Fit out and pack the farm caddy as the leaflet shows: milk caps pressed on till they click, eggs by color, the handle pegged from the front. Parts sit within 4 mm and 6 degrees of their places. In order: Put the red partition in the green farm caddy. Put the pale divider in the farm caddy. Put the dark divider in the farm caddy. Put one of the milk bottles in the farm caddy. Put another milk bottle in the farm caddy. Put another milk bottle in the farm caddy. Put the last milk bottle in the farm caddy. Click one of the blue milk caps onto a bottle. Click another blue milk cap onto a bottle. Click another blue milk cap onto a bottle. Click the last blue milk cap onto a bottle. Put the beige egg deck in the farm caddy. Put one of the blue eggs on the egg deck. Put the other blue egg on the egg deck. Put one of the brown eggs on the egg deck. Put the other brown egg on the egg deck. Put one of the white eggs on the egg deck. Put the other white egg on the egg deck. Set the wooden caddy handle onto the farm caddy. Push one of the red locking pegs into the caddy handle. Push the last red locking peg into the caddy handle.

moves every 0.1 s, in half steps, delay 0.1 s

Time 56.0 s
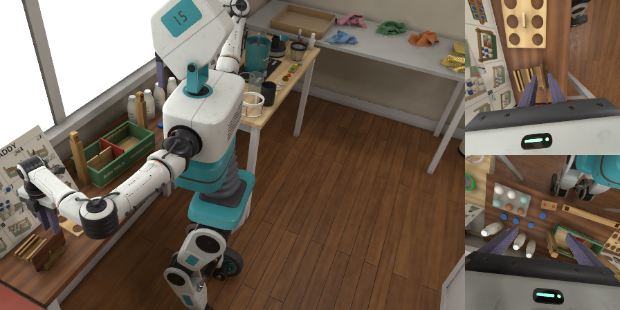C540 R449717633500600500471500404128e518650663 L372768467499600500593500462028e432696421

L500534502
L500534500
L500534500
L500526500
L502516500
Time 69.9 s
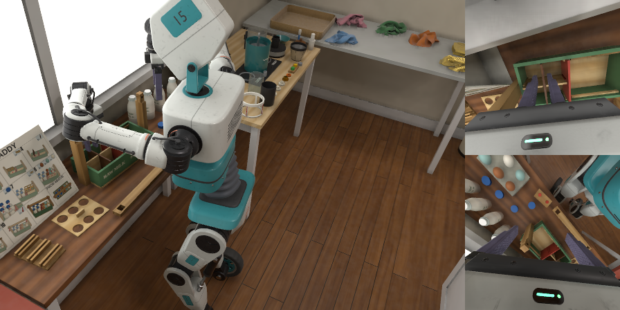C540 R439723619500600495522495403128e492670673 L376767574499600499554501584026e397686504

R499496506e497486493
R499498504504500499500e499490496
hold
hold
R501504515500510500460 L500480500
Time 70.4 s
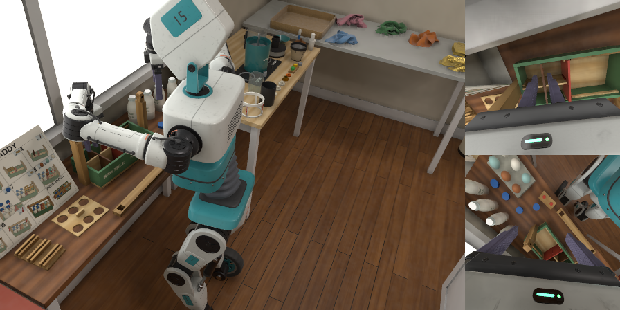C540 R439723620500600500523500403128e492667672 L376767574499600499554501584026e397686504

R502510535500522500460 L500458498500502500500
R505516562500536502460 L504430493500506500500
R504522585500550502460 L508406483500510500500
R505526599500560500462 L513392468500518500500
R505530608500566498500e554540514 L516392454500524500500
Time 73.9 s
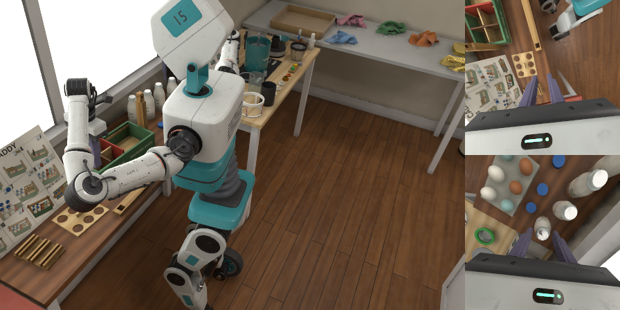C540 R443760707500600500400500504054e513691680 L406716494500600500584500446026e424681428

R498500500500500500460
R498500500500500500460
R500500500500500500460
R500498500500500500460
R500498500500500500469
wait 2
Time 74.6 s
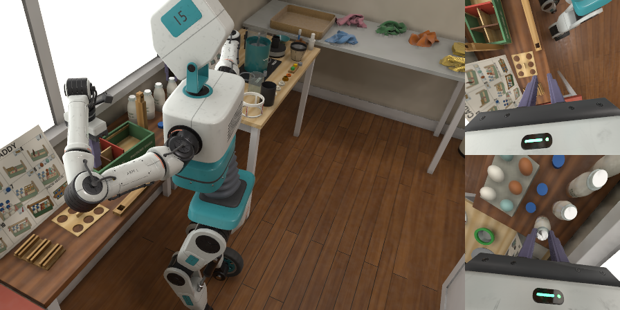C540 R443760707500600500400500504031e513691680 L406716494500600500584500446026e424681428

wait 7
R500480500
R498460498
R498432491500502502500
R500410484500506502500
R500398473500510500500
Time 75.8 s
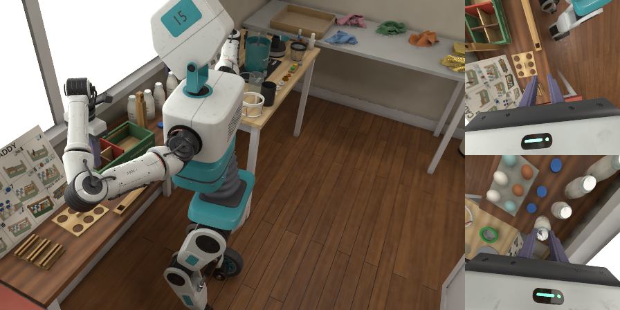C540 R443749706499600500400499506031e513690679 L406716494500600500584500446026e424681428

R502396466500512500500
R501402459500514500500
R501412451500518500500e495470495
R500438434500524500500
R499464420500528500500
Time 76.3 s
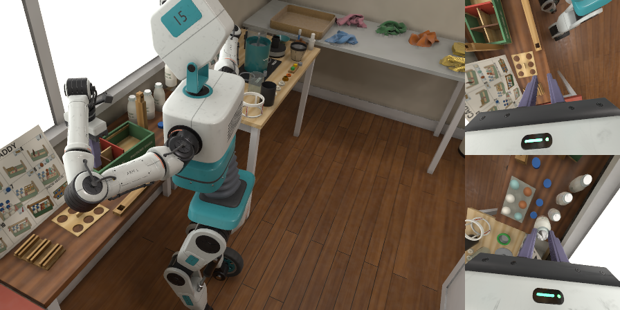C540 R443722692500600500403500523031e512683678 L406716494500600500584500446026e424681429

R500492408500532500500
R502508400498536502500
R502514398498538502500
R501514396498538500500 L500500500
R501514396498538500500e490484498
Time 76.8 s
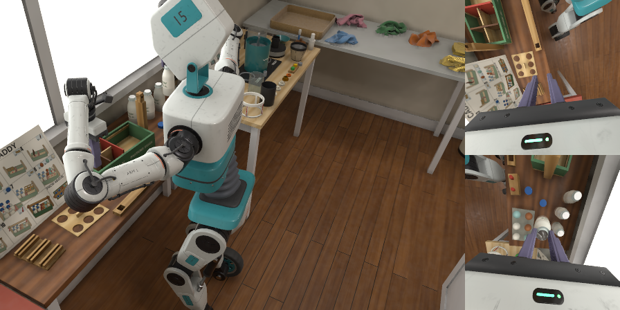C540 R444723668499600501414499551031e513684679 L406716494500600500584500446026e424681429

R500516398498536500500e486478497
R500514400498536500500e480478498
R500514408498532500500e474478496
R501510431498524500500e479480495
R500506455498516500500e486486497
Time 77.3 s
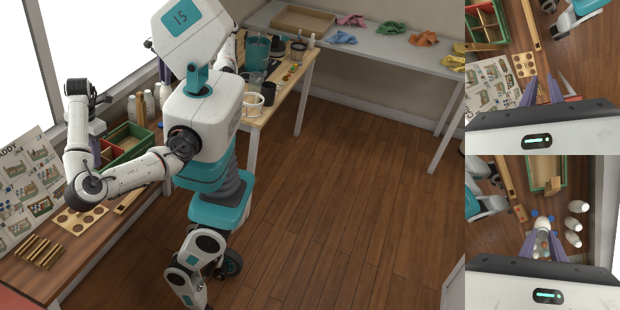C540 R444728641500600501436499577031e507677677 L406717494500600500584500446026e424681429

R499502477498508500500e492492498
Re496496499
hold
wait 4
R500500500
hold
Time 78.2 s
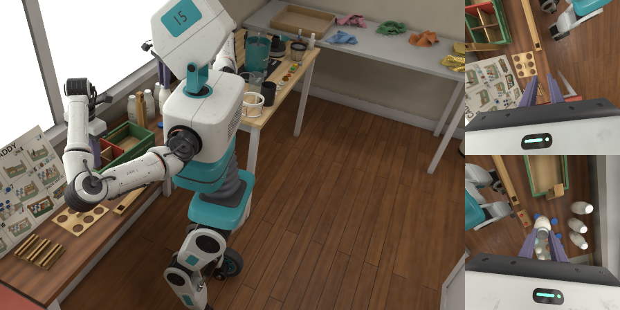C540 R444728638500600500439500579031e506676677 L406716494500600500584500446026e424681429

hold
hold
B496500504
B485500515
B470499531
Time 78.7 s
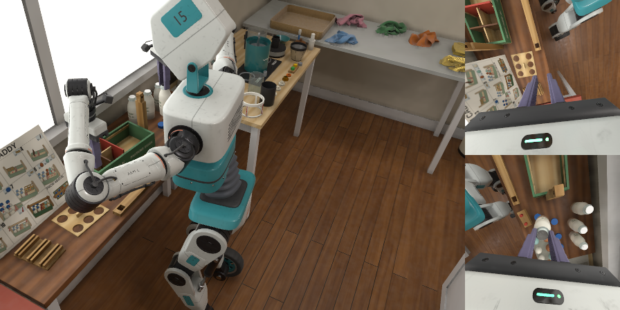C540 R444729637500600500438500578031e506676676 L409717492500600500585500447026e428681426

R505494495500500502500 L507498495 B457498544
R503494495 L507498495 B448498553
B445498556
B447497554
B455497546
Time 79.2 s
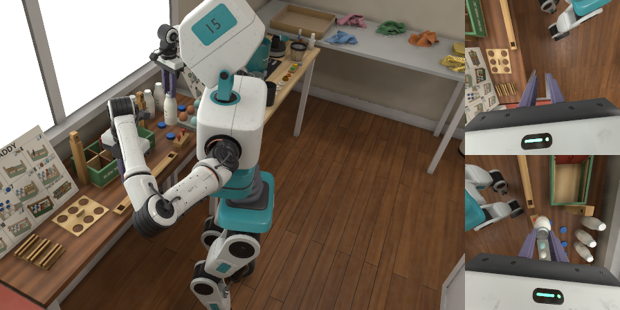C540 R453728619500600500425500566031e506676671 L444716471500600500593500463026e468681411

B466499535
B481500520
R498498502 B495500509
R497500503 L493502503 B502500510
B502500523
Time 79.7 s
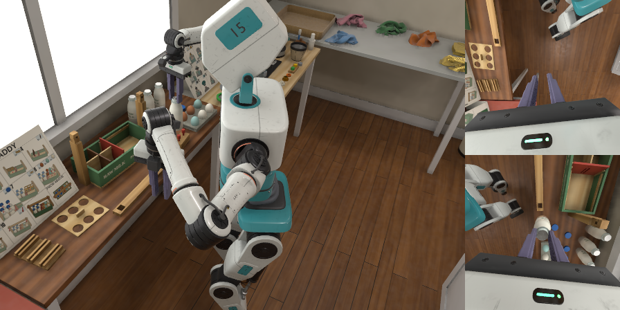C540 R457729611500600499419500558031e505677667 L463716462500600500596500473026e500681405

L501500496 B500500537
R501494496 B499500549
L502500498 B499500559
R498498498 B500500566
B500500570
